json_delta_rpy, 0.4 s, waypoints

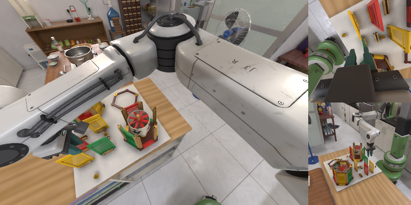R 731 344 1027, -1 0 -100, 98 -19 -1, 22. Base. Camera 508 158 1406, 54 -31 -78, -49 -87 0

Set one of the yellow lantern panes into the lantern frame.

{"arm": {"position": {"x": 8.2, "y": 52.9, "z": -31.3}, "rotation": {"roll": 0.3, "pitch": -0.5, "yaw": 12.0}}, "base": {"forward": -0.4, "left": 0.8, "turn_left": 0.0}}
